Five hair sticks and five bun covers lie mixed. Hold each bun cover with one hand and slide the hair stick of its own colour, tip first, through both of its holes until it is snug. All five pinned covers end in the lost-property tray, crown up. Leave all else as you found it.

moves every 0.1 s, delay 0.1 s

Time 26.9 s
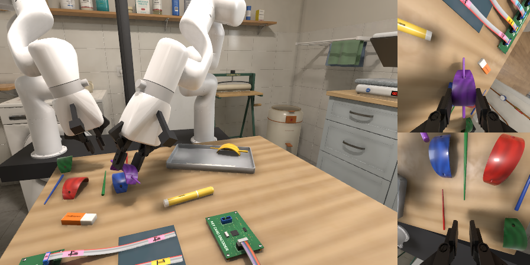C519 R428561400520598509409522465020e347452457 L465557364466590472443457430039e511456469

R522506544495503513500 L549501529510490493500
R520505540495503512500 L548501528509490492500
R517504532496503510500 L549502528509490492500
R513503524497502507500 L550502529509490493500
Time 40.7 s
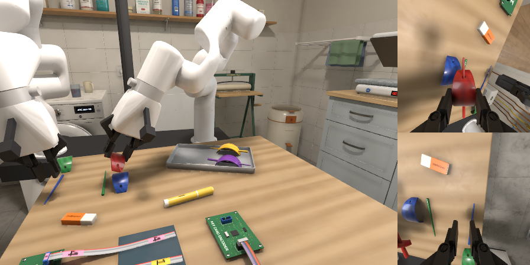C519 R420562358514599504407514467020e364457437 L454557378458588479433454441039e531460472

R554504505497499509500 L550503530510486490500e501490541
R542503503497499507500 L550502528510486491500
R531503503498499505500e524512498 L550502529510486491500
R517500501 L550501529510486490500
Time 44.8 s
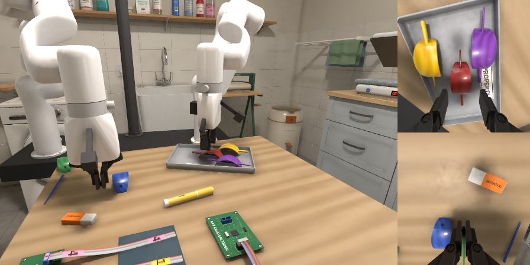C519 R442565358504600501406504466005e376463433 L502562410500600500467500406054e534458502

R487485473505502485500 L445498493501511500500e479490473
R487496473506502483500 L445500493500511500500e473490474
R486499471506503482500 L443501493499512500500e469491475
R484497469506503482500 L444501493500512500500
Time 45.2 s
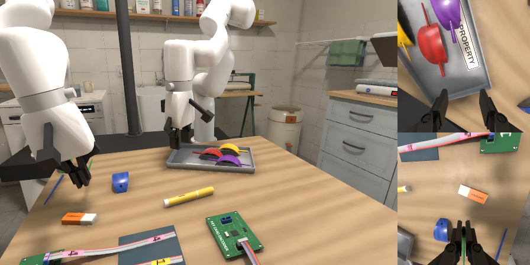C519 R437560347526596508409527470005e371463428 L479561407500600500452500412054e524454491

R485498471506502482500 L445501493500511500500
R485498470505502482500 L443500492500511501500
R485498470505503482500 L445501493500511501500
R485498470506503482500 L444501493499512501500
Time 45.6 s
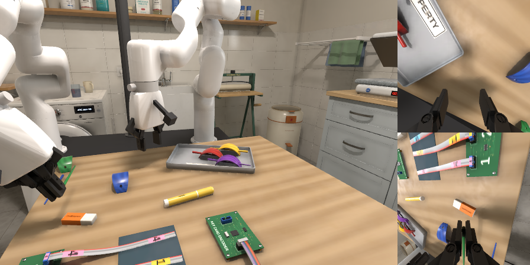C519 R431559335549586514418551476005e368466419 L456562404501600501438501421054e505452484

R485498472506503483500 L445500493499512501500
R488498476505502485500 L446501492500511501500e446509498
R491499482503501488500 L444501492500511500500e450512497
R494500488502501493500 L445502493500511500500
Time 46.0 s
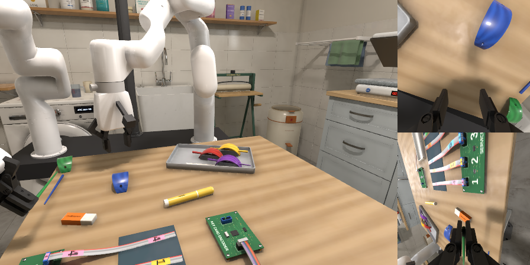C519 R426558325566573518429569482005e364471409 L433562401501600501426501433054e483456483

R497500495501501497500 L445501493499511501500
L446501493500511501500
L447500494500511500500e467520491
L454501495500509500500e475518490
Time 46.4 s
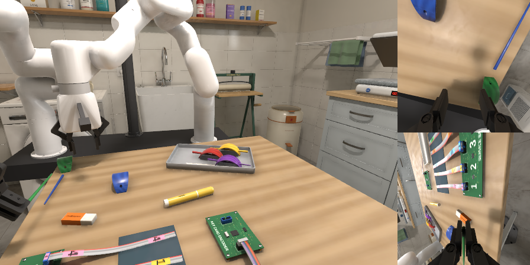C519 R425558323568571518431571483005e363472408 L410563398501600501416501446054e466464480

L465500495499507501500
R500500500 L478500496499505501500
L490499498
hold
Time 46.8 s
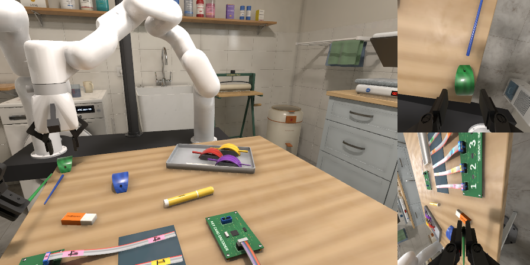C519 R425558323568571518431571483005e363472408 L399563397500600500412500452054e460468478

hold
hold
hold
L501506500
L501511500
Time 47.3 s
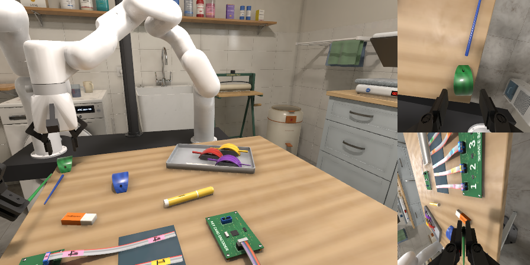C519 R425558323568571518431571483005e363472408 L399563396500600500412500452054e460468478

L501515500
L500513500
L500510499
L500508500
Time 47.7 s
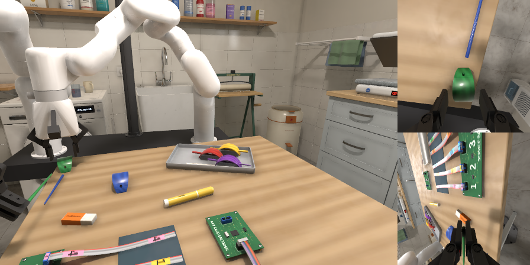C519 R425558323568571518431571483005e363472408 L400569396500600500412500452054e458470477

L499503500
L500501500
L500501500501500500500
hold
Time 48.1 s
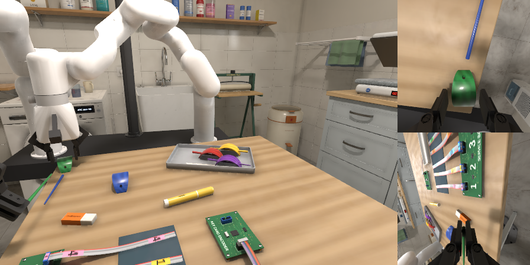C519 R425558323568571518431571483005e363472408 L400570396500600500412500452054e458470477

hold
L500500501500500500460
L500500500500500500460
L500500500500500500460
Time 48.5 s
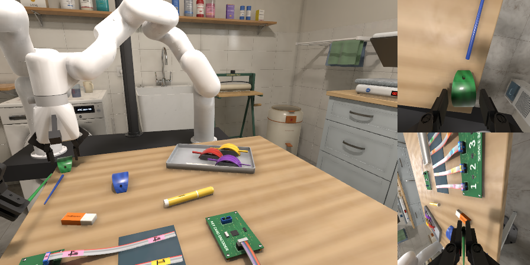C519 R425558323568571518431571483005e363472408 L400570396500600501412500452046e458470477

L500499500500500500461
R500500501 L500498500
R498500507 L500488500
R497500514 L501477499499500501500
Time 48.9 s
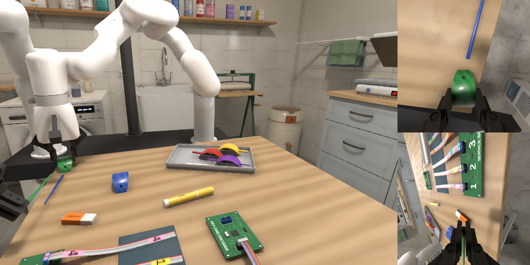C519 R425558324568571518431571483005e363472409 L400569396500600501412501452039e458470477

R497500516 L504469495497501506500e520484503
R498500515 L509474490496503510500
R498501509 L513484486495505514500
L512494485495506516500
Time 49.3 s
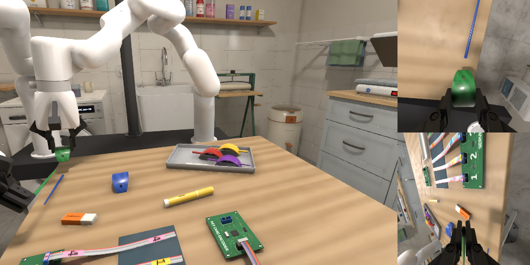C519 R424559330568571518431571483005e362468413 L402558393490599496411489455039e468463478

R500500500 L514501485494506516500
L514500484493505517500
L514499485494505517500
L514500485494505517500
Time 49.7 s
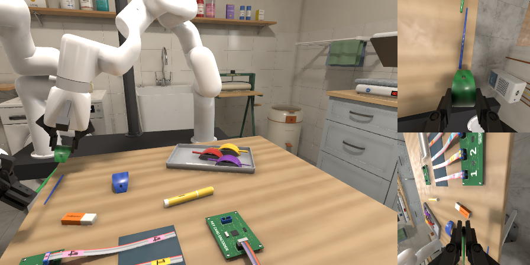C519 R424559330568571518431571483005e362468413 L408558387467594490413466464039e476459477

L514499484493505517500
L514500485493505517500
L513500485494506516500
L513499486495505515500
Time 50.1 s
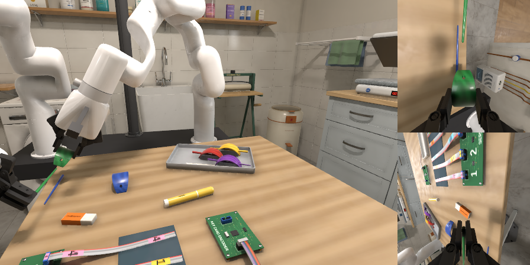C519 R423559330568571518431571483005e362468413 L414558380443580485423441477039e481458474

L510499488496504513500e500502494
L507500493496503509500e497502496
L503500496497502505500
hold
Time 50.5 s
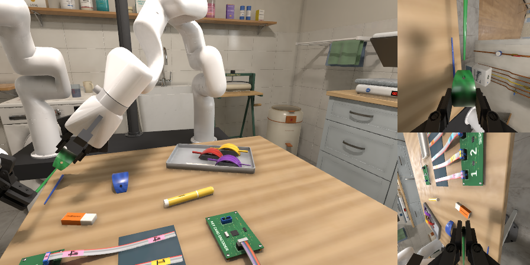C519 R423559330568571518431571483005e362468413 L417557377431571483431429484039e481459472

hold
hold
R499500507501500500500
R498500513
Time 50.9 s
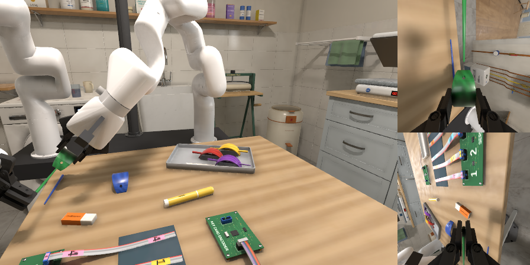C519 R423559331568571518431571484005e362468413 L417557376431571483431429484039e480459472

R498500515
R498501513
R497501513
R496500514
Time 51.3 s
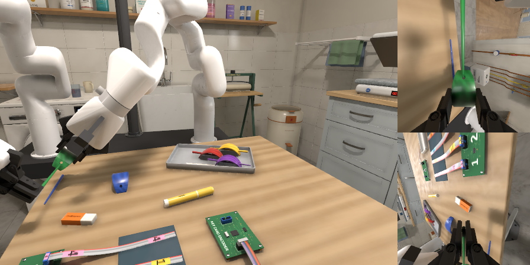C519 R422559337568571518431571484005e360465417 L417557376431571483431429484039e480459472

R496499517
R495500521
R495500524
R495500524
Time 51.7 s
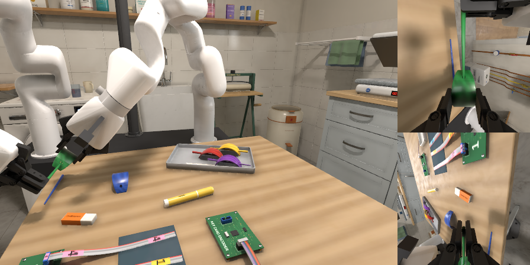C519 R420559345568571518431571484005e358461423 L417557377431571483431429484039e480459472

R496500521
R496500517
R496500517
R495499520
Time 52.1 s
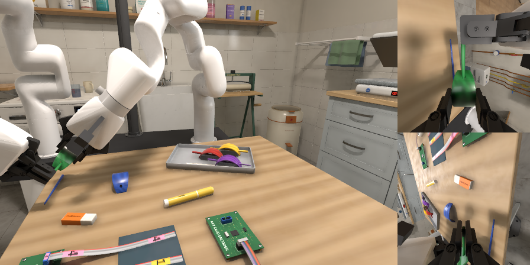C519 R418559353568571518431571484005e356458429 L417557376431571483431429484039e480459472

R495499521
R495500518
R497501515
R497500512
